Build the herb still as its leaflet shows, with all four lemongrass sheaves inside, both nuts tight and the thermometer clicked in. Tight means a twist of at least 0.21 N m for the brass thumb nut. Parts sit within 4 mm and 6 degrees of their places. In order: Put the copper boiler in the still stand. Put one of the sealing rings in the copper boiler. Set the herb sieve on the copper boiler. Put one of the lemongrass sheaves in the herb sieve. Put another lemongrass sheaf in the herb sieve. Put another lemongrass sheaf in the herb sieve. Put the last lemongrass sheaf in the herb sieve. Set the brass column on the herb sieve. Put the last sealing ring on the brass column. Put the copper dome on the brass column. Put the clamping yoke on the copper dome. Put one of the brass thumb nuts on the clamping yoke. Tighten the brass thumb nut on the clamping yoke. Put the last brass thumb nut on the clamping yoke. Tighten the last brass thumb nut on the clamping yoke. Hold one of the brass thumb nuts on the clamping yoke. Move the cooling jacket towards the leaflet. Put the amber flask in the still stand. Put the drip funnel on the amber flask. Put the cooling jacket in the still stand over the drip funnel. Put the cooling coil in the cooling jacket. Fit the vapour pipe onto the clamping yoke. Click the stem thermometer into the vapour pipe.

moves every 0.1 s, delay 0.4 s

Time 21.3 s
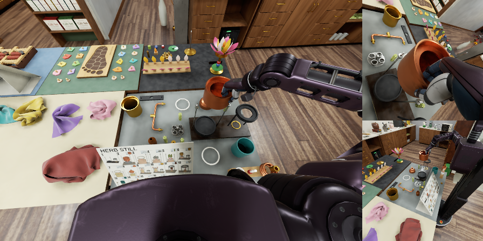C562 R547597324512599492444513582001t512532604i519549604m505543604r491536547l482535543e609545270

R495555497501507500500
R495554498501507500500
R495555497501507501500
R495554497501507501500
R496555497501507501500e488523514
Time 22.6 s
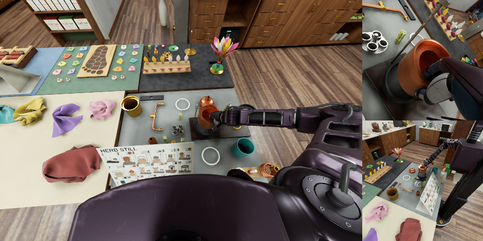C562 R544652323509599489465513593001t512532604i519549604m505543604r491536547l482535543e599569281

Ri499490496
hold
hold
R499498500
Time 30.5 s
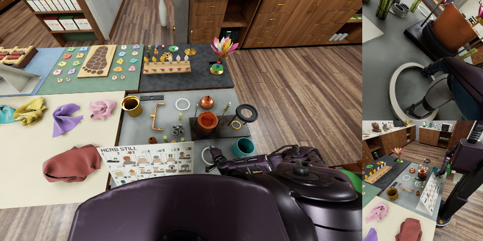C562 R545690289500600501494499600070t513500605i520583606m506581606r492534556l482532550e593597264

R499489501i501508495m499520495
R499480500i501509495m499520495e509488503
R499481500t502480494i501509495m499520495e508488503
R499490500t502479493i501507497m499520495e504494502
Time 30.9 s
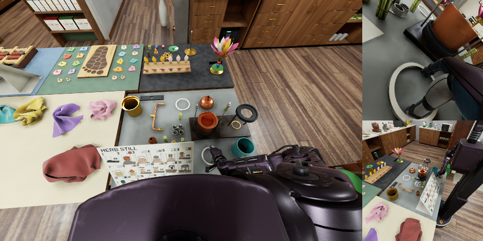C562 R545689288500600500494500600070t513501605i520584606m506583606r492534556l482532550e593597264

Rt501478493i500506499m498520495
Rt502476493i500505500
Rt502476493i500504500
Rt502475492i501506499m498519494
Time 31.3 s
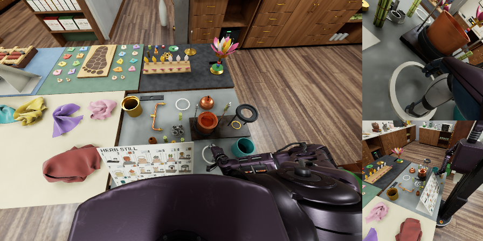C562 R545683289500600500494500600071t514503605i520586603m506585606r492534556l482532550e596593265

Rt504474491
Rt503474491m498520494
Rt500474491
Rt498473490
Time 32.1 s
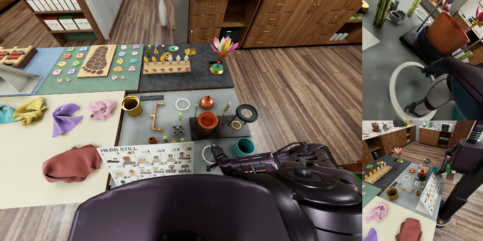C562 R545683288500600500494500600071t514502605i519585606m505584605r492534556l482532550e596593265

R499467500501499499500t499467485i502512495m498528491
R499452502t502465484i502514495m498529491
R498446506t502464482i502514494m498530490
R497449516t503462481i502515494m498531490e513472505
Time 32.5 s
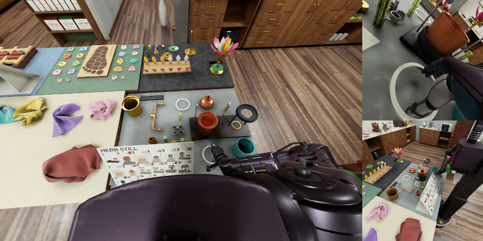C562 R545681288500600500494500600071t511501606i520584605m505584606r492534556l482532550e597592264

R496457527m498531489
R494468539500500499500i502515493m498531488
R493480547t503461480i502515493m498532487
R492491552501500499500t503460480
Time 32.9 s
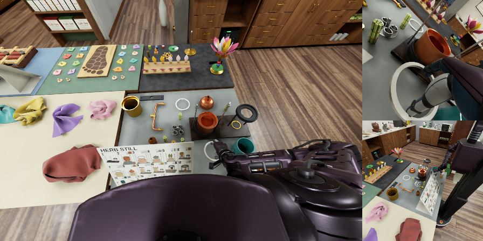C562 R545663290501600501493500600072t511501606i520586605m505585606r492534556l482532550e602584264

R493498554t504460480i502514494m497533486e487499525
R493502553e485500526
R493503552t504460480m497534485e484500525
R494505544501500500500i502513495e484503521
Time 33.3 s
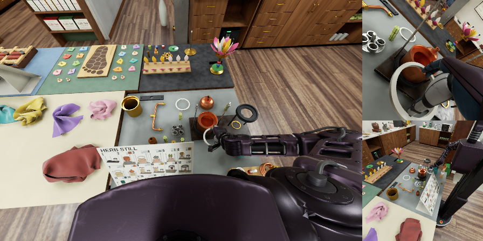C562 R543652307502600501493500600072t511502606i520587604m505586606r492534556l482532550e603577269

R495509532t504460480i502511496
R497510518i502510497
R498505507t505460480i502508497
hold
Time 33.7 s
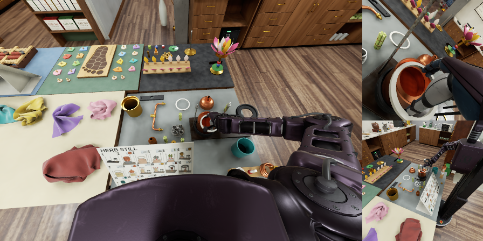C562 R540653331502600501493499600072t512502606i520587604m505586606r492534556l482532550e595577282

Rt505460480
Rt505460480i502508497
Rt505460480i501506498
Rt505460480i501505498
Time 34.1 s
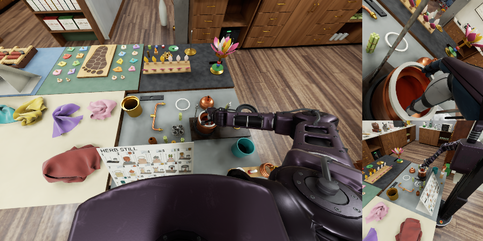C562 R539656336502600502493499600072t512502606i520586605m505585606r492534556l482532550e593579284

Rt505460480i501504499
Ri501502499
Rt505460480i501501500
Ri501500501
Rt506461480i501498501
Ri500497501
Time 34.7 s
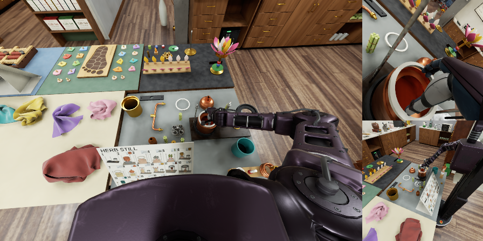C562 R539656336502600502493498600071t513501606i520586604m505584606r492534556l482532550e593579284

R500501499500500499500
R501503499500500498500i500504500m497536486
R501503499499500498500i500506499
Ri500505499
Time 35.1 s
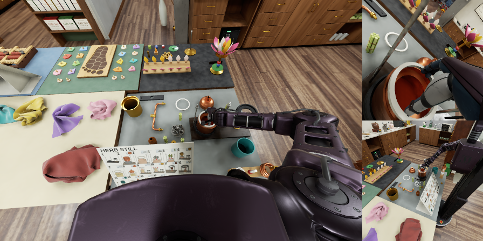C562 R539656336502600502493498600071t514500606i520584605m505583606r492534556l482532550e593579284

R499500499i500506498
Ri500507498
Ri500508497
Rt505462481i500509497
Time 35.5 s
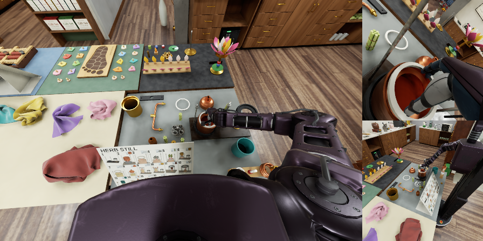C562 R540657335504600501493499600071t514500606i520584606m505583606r492534556l482532550e592579284

Ri500510497
Ri500510496
Ri500510496
Ri501511496
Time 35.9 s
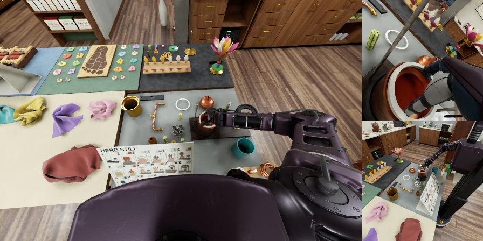C562 R540657335504600501493499600071t514500606i520584606m505583606r492534556l482532550e592579284

Ri501512495
Rt504461481i501513495m498536486
Ri501513494
Rt504460480i501514494
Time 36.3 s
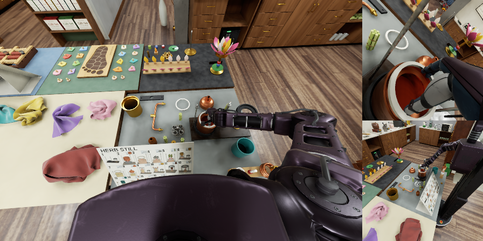C562 R540657335504600501493499600071t515501606i520585606m505584606r492534556l482532550e592579284

hold
R499500501i501514493
R498502502501500499500t503459479
R498503501i501515493m498534485
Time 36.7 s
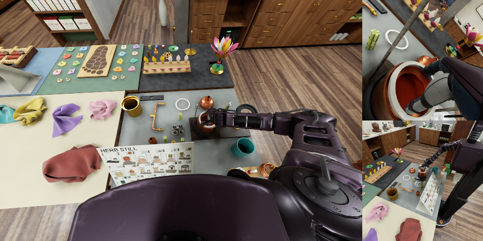C562 R540657335504600501493499600071t515503606i520586605m505585606r492534556l482532550e592579284

R499505499
R499505499i501516492
R499504499
Rm499534486
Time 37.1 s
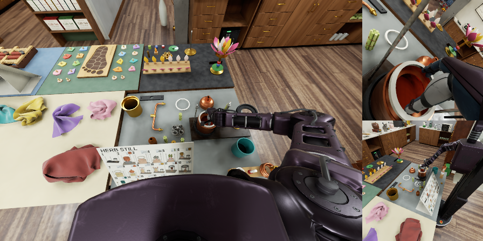C562 R540658336505600502493499600071t515503607i520587605m505585606r492534556l482532550e592580285

R499503500i501517492
hold
Rt502458479i501517491
hold
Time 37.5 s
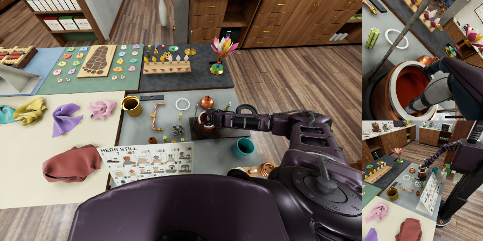C562 R540659336505600503493498600071t515503607i520587605m505586606r492534556l482532550e591581285

Rt501458479i501517491
R500501498
R501500497t501458478i501518490
R501502498t501458479
R500503499
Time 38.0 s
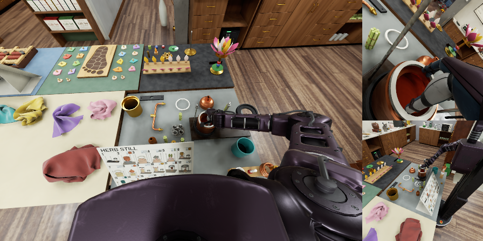C562 R540659336505600503493498600071t514504607i520587605m505586605r492534556l482532550e591581285

R499503499i501519490
hold
Ri501519489
Rm498532486
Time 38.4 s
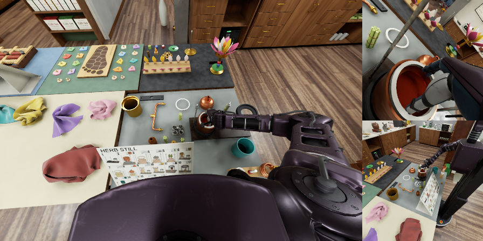C562 R540660335505600502493499600071t513504607i520588605m505587605r492534556l482532550e592581284

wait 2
R498500500499500498500i500519489
R497501500497500497500
R497502500498500497500
R498503500
R498504499i501519489
